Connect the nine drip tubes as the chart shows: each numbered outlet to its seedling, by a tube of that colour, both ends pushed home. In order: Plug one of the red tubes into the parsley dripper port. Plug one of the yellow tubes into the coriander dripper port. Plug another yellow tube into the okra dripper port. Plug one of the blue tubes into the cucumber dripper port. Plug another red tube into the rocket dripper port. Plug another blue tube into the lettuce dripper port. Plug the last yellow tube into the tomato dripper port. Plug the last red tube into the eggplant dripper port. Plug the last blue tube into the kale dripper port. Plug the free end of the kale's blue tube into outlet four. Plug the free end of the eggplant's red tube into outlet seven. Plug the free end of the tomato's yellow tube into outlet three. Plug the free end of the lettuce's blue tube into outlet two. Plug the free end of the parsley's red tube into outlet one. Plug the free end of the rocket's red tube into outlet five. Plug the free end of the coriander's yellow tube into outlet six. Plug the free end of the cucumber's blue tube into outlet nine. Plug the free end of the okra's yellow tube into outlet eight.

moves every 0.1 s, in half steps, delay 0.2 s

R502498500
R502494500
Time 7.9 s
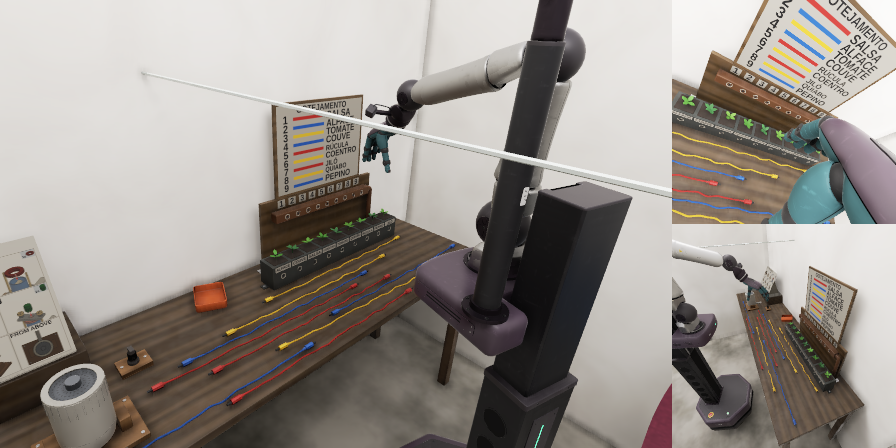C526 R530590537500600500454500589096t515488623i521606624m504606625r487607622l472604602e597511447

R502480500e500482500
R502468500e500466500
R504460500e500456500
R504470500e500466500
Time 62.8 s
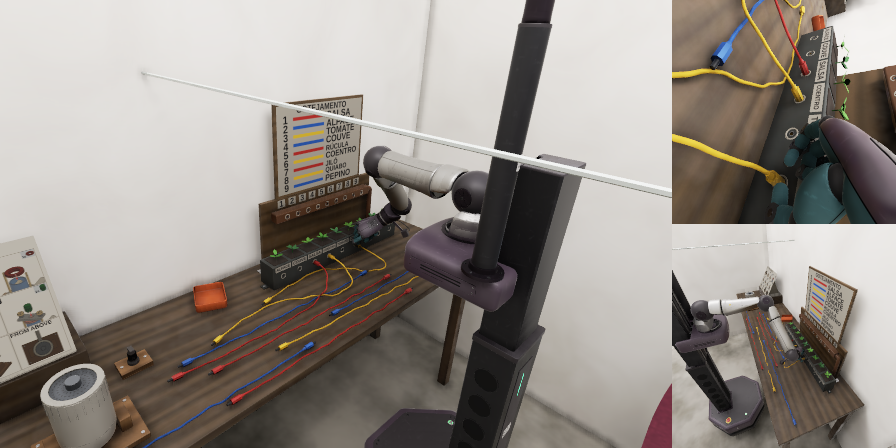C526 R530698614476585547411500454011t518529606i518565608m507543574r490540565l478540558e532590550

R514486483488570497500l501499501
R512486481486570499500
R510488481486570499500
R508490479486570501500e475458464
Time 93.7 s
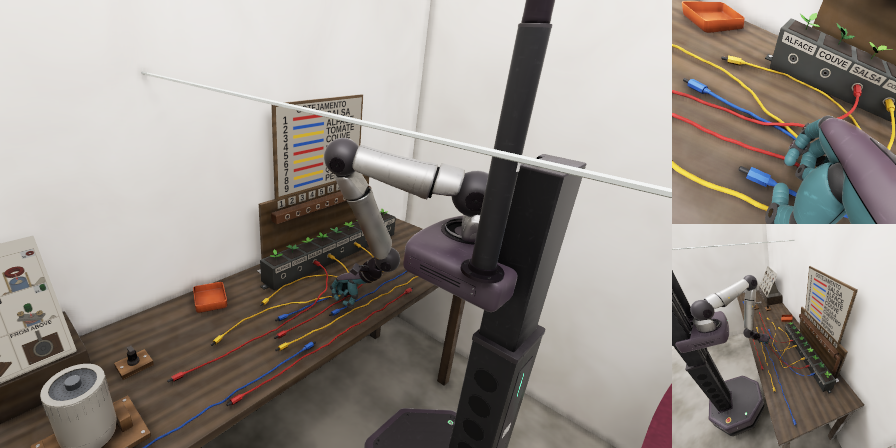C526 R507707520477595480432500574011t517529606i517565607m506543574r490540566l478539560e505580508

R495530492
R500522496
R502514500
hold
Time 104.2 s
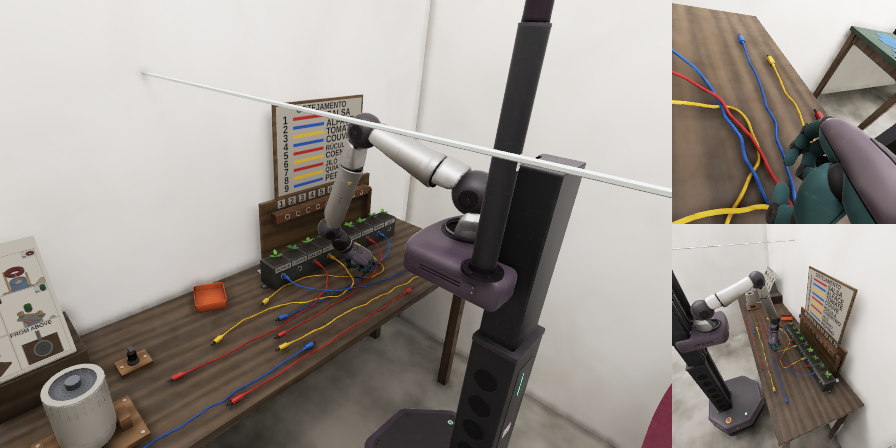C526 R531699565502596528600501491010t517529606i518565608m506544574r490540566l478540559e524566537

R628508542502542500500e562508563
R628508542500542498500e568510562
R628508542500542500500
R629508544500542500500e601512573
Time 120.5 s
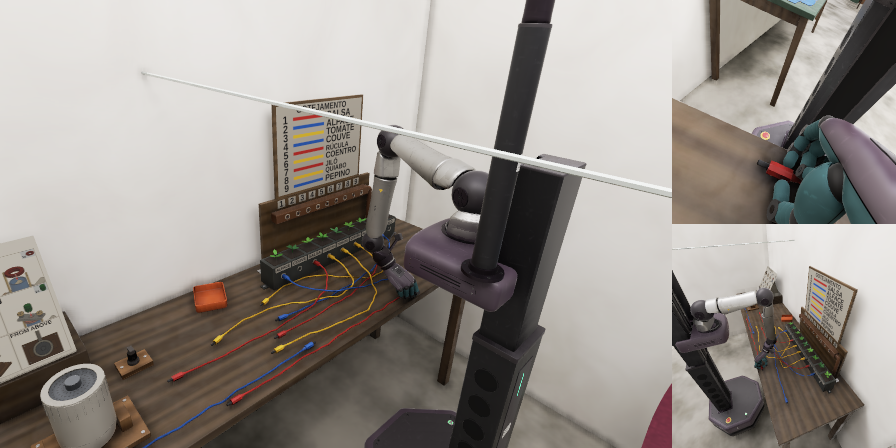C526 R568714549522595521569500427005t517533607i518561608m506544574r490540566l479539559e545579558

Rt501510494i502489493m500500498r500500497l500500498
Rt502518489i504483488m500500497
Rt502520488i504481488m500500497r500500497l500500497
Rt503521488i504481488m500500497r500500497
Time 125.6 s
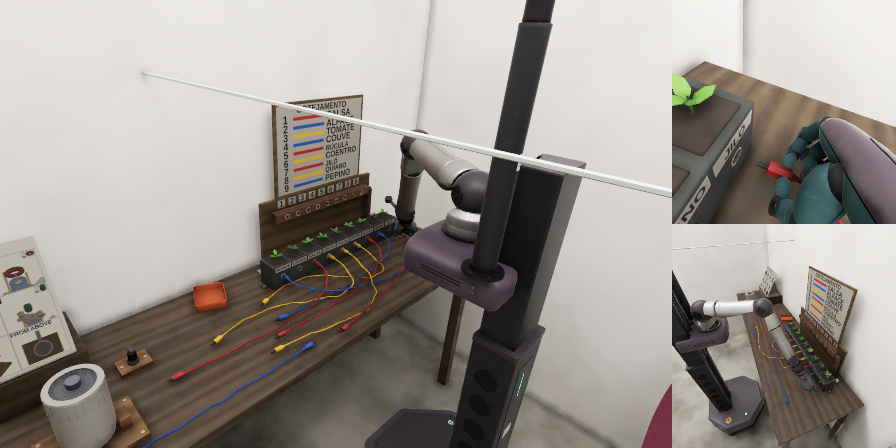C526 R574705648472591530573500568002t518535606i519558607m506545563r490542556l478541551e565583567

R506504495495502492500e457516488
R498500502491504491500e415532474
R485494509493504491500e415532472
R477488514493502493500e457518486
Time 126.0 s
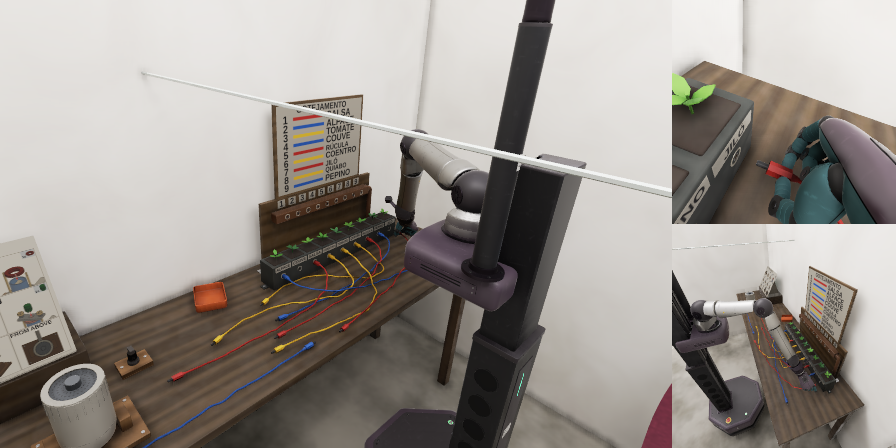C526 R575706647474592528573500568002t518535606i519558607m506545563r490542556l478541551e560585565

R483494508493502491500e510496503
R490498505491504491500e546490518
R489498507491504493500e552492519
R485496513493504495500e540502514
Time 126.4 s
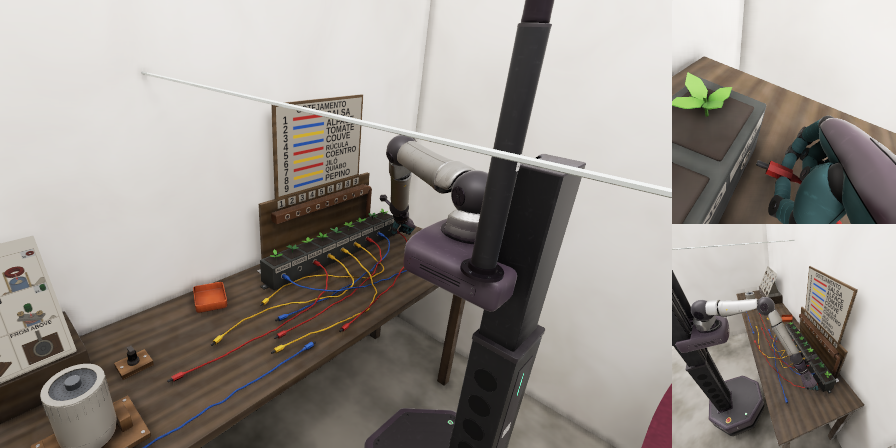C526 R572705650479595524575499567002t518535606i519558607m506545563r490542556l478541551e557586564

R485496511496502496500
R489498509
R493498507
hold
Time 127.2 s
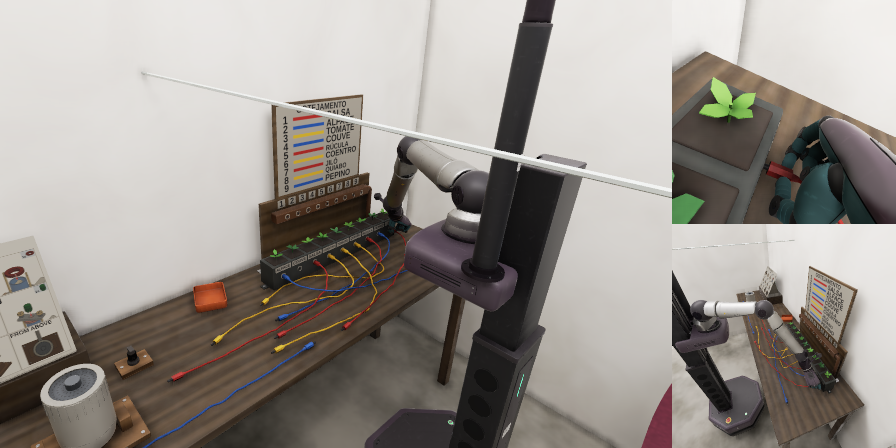C526 R569705652483596521576499565002t517535606i519558607m506545563r490542556l478541551e563587566

R483496510
R483498508
R481496508
R479496510
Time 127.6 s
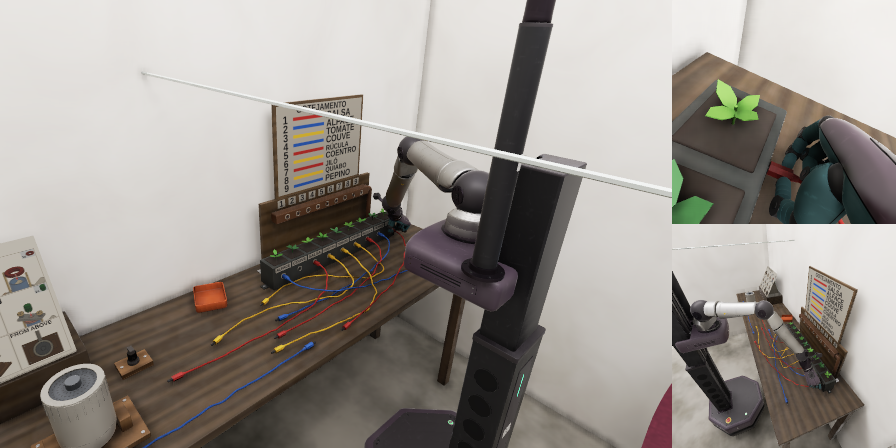C526 R568705653483596521576499565001t517535605i519558607m506545563r490542556l478541551e563588566

R477496508
R476494506
R482496504
Rt505520488r500501500
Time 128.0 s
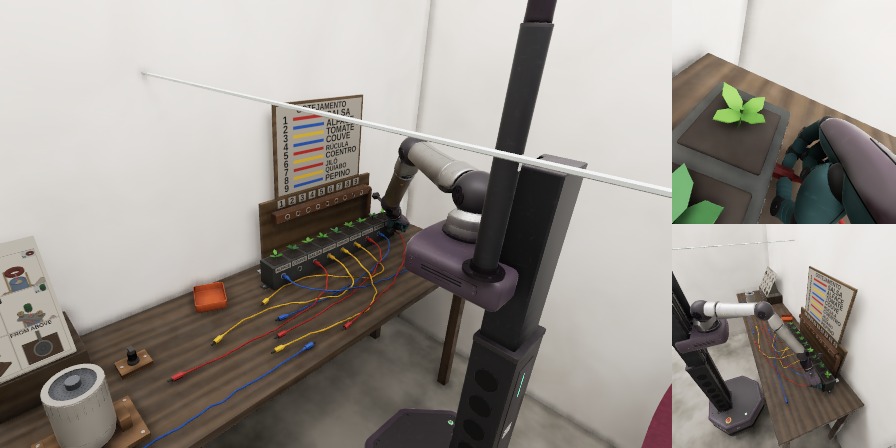C526 R567705654483596521576499564001t517536605i519558607m506545563r490542556l478541551e564589567

R484496505
hold
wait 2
R488496503
R494496501
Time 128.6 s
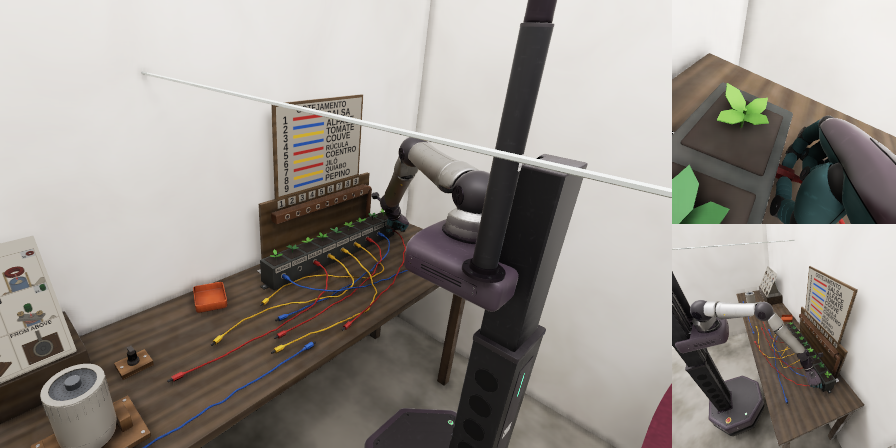C526 R567705654483596521577499564001t517536605i519558607m506545563r490543556l478542551e564589567

R496496498
R498496496t504515492i503484490
Rt501505497i501494497
Rt499499500i500501500
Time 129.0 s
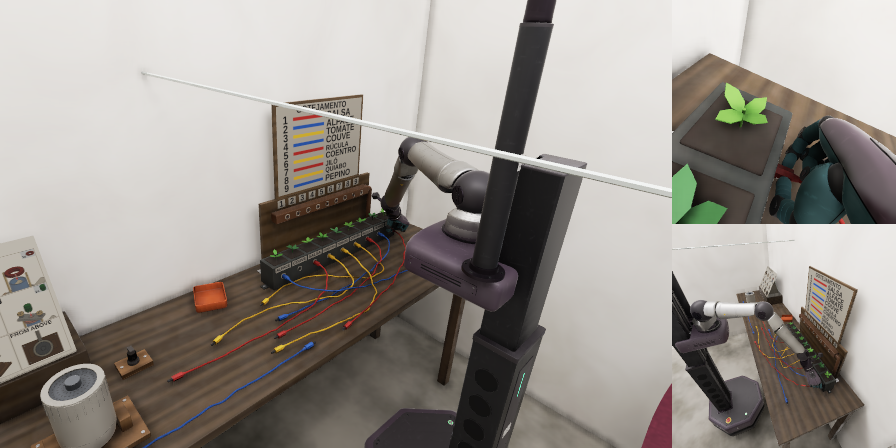C526 R567705654483596521576499565001t517535605i519558607m506545563r490543556l478542551e564588567

Rt499497500i499503500
Rt500496501
hold
Rt500499500
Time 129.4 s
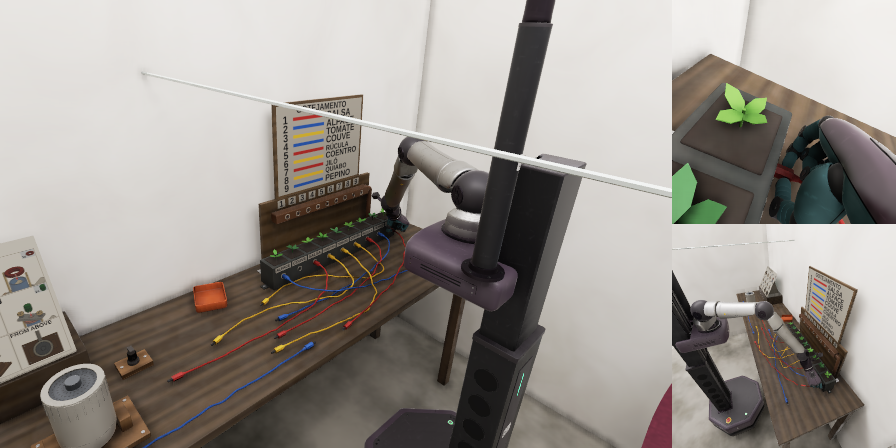C526 R567704654483596521576499565005t517533606i518561608m506545563r490543556l478542551e563588567

Ri501500499
R500496498t500499499i500503499m500499502r500499502l500499502
R502486496t500498500m500499506
R507474491i499503500r500498506l500498505
R516464482t501499501m500500506r500499504l500499503
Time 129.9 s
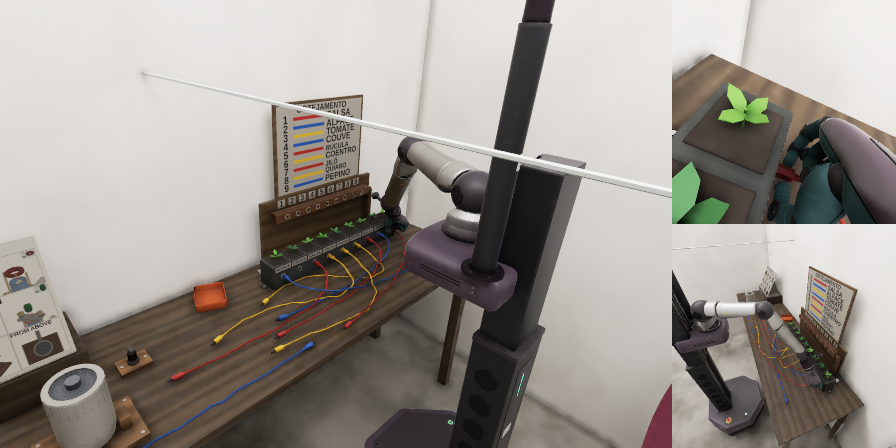C526 R567704654483596521576499565008t517531606i518564607m506544564r490542557l478541552e563587566

R525458472i500500501m500500506
R540450456r500500502l501500502
R553442443m500500503r500500502e466428475
R559438438r500500502e455430468
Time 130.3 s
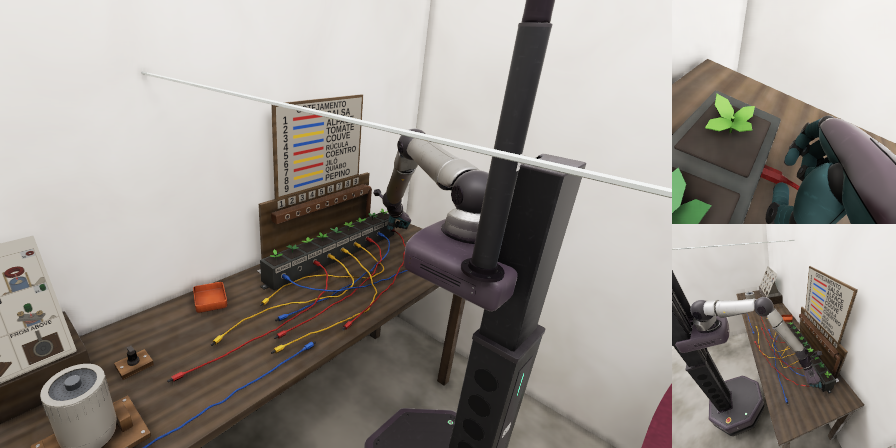C526 R570699651483596521576499565011t517529606i518565608m506544572r490541562l478540556e561579565

R555442443m500500501r500500502l500500502e451446466
R542454456r500500502e457466472
R529470469r500500502e466484479
R516484482e481492488
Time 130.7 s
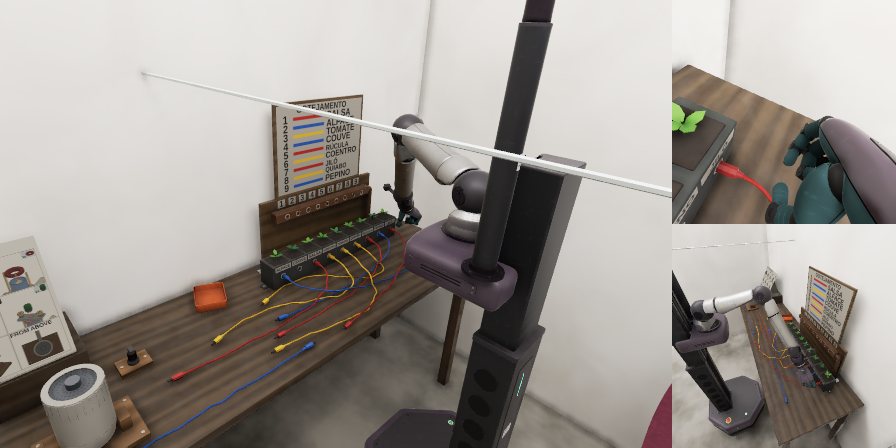C526 R579689641483596521576499565010t518529607i518565608m506544574r490541564l478539558e552569559

R507492491l501500501e494498497
Re502496500
hold
hold
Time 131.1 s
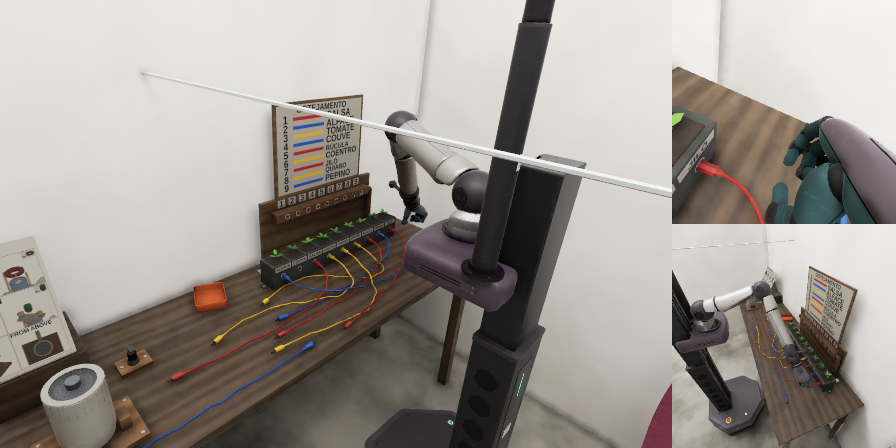C526 R582686639483596521576499565010t518529607i518565608m506544574r490541566l479539559e550568558

hold
B500504500
B500514500
B499529500
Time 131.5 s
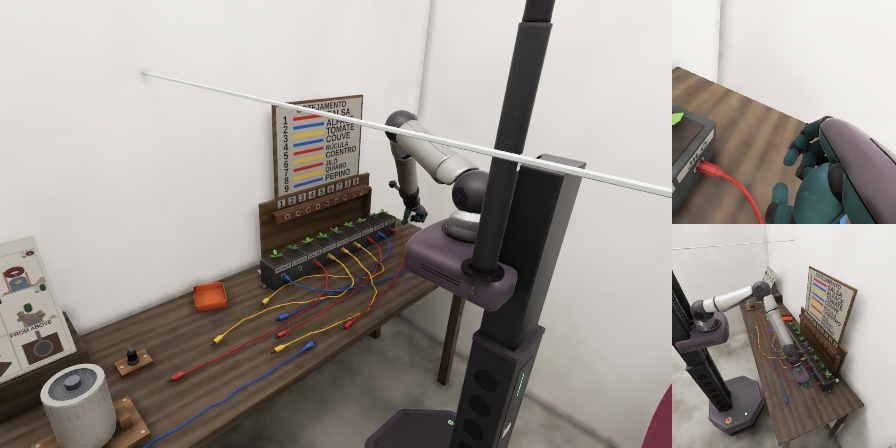C526 R581686638483596521576499565010t518529607i518565608m506544574r490541566l479539560e550567557

B499543501
B499553501
B499558501
B499559500
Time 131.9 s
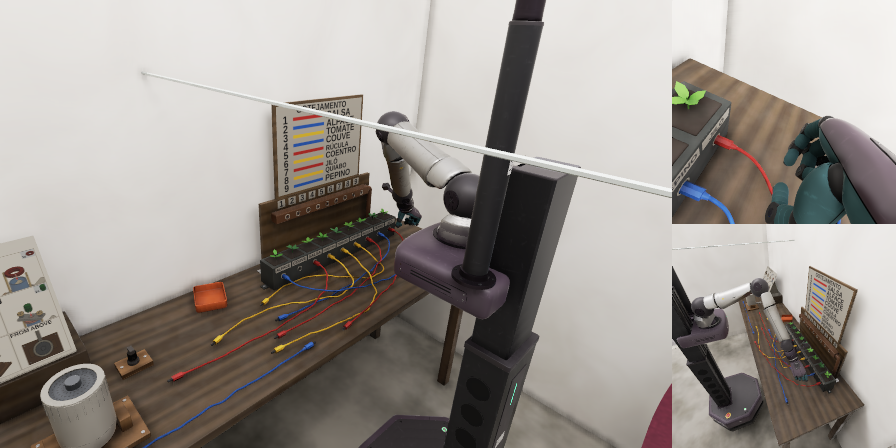C526 R569686626483596521576499565010t518529607i518565608m506544574r490541566l479539560e537567545

R504500498 B499555500
B500546501
B500535501
B500521500
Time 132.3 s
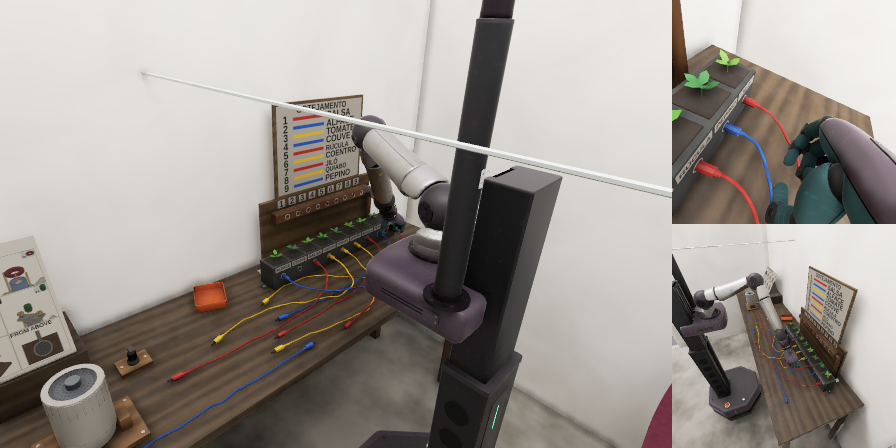C526 R551686609483596521576499565010t518529607i518565608m506544574r490541566l479539560e520568529

hold
hold
B500500500
B500502500
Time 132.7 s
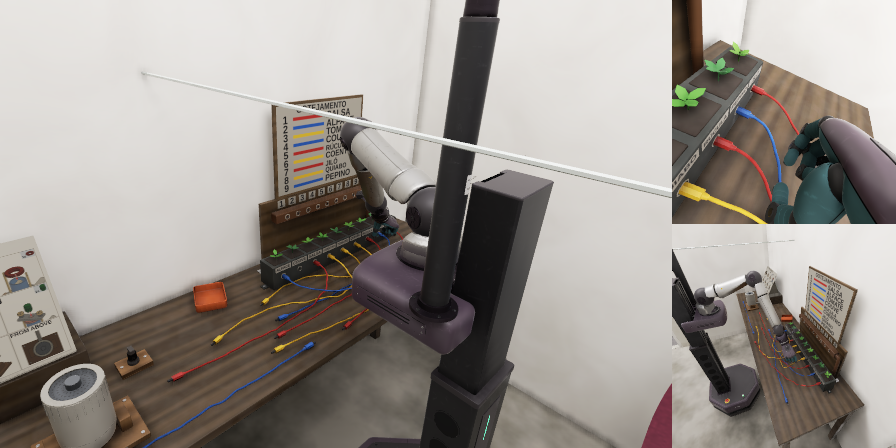C526 R548686606483596521576499565010t518529607i518565608m506544574r490541566l479539560e516568525

B500504500
B500505500
B500506500
B499506500
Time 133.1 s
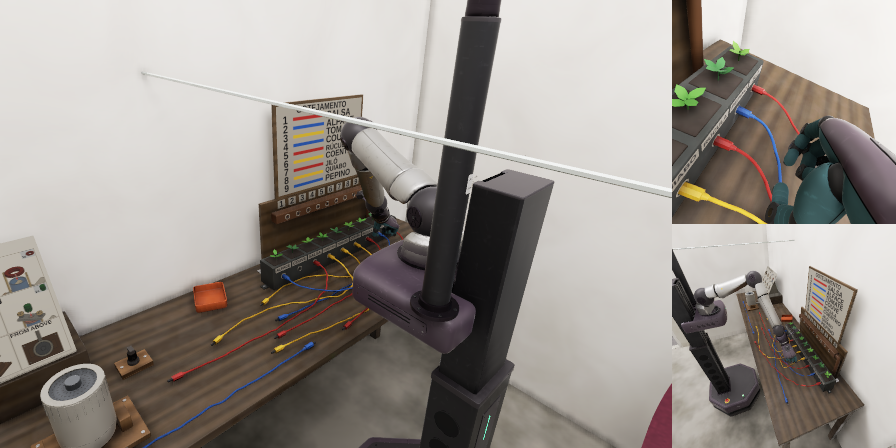C526 R547686605483596521576499565010t518529607i518565608m506544574r490541566l479539560e515568524

B499507500
B500508501
B500508501
B500509500
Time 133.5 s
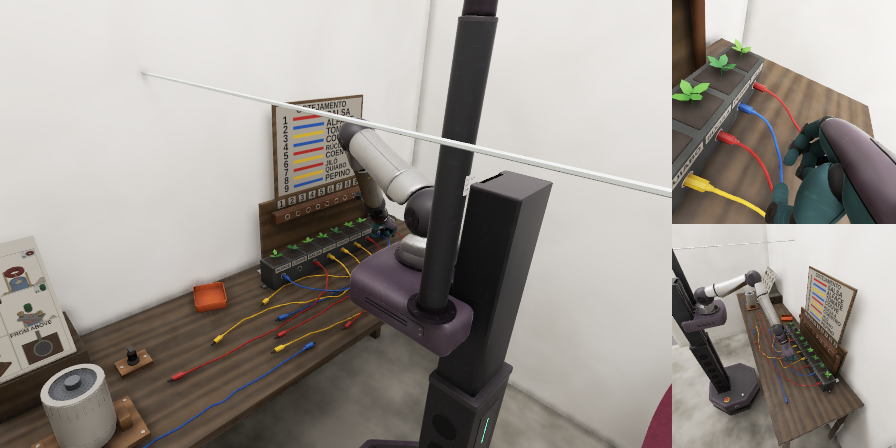C526 R545686603483596521576499565010t518529607i518565608m506544574r490541566l479539560e513568522

B500509500
B500510500
B500510500
B500510500
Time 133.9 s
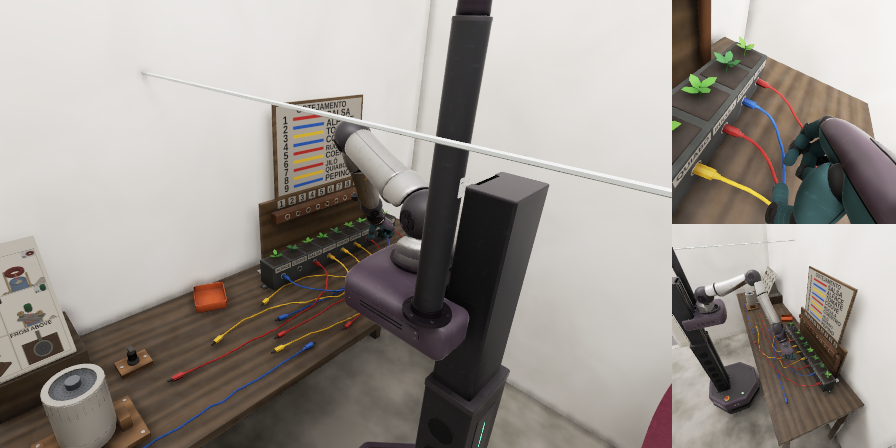C526 R542686600483596521576499566010t518529607i518565608m506544574r490541566l479539560e510568519

B500510500
B500511500
B500511500
B500511500
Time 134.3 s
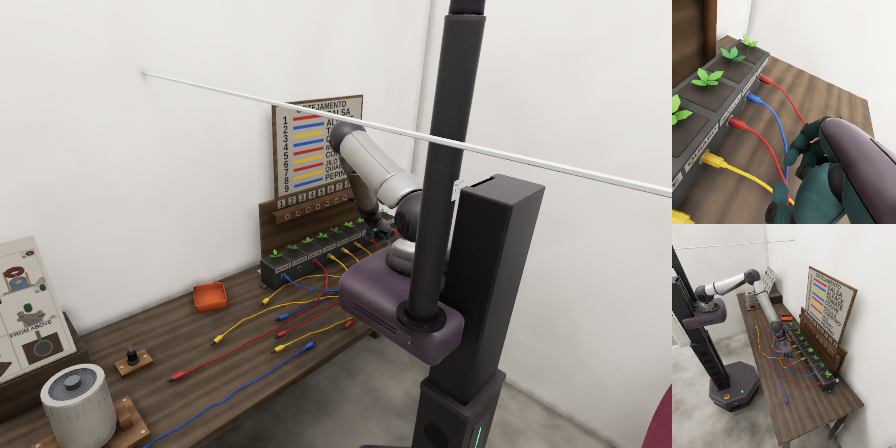C526 R539686597483596521576499566010t518529607i518565608m506544574r490541566l479539560e507568516

B500511500
B499511500
B499510500
B500510500
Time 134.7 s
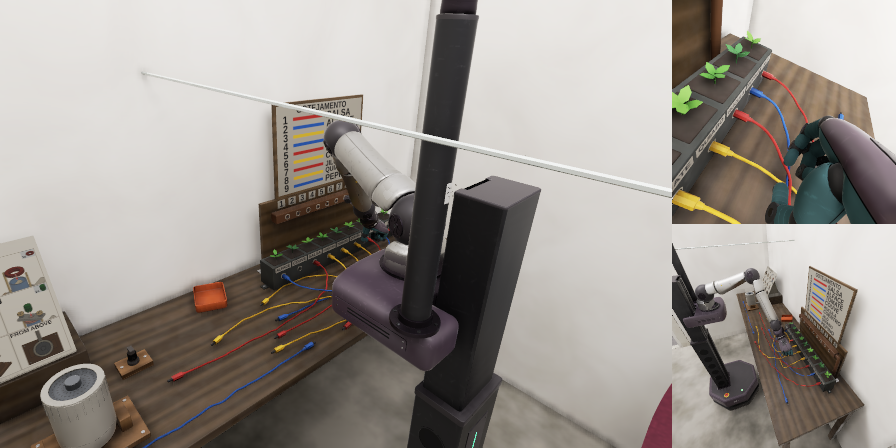C526 R535686594483596521576499566010t518529607i518565608m506544574r490541566l479539560e504568513

B500509500
B500509501
B500508501
B500508500
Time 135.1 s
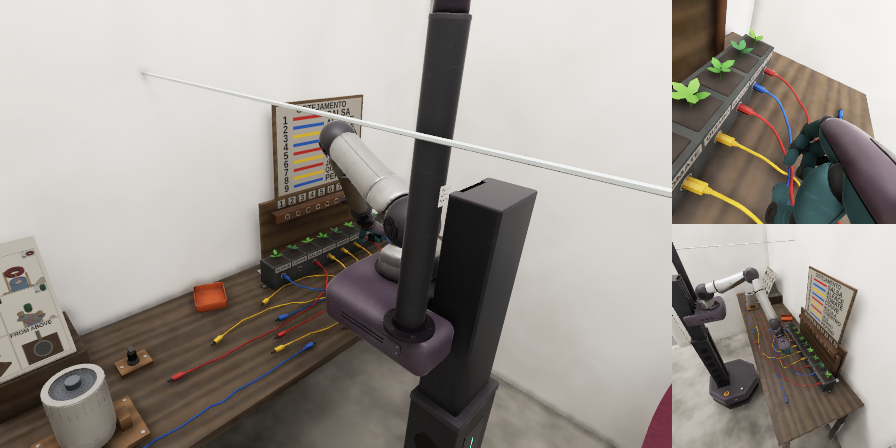C526 R532686591483596521575499566010t518529607i518565608m506544574r490541566l479539560e501568510

B500507500
B500506500
B500505500
B500505500
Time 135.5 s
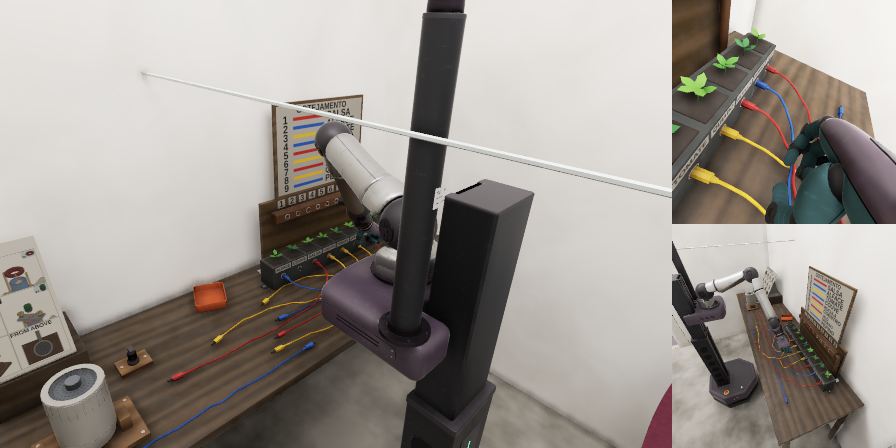C526 R530686589483596521575499566010t518529607i518565608m506544574r490541566l479539560e498568508

B500504500
hold
B500501500
hold
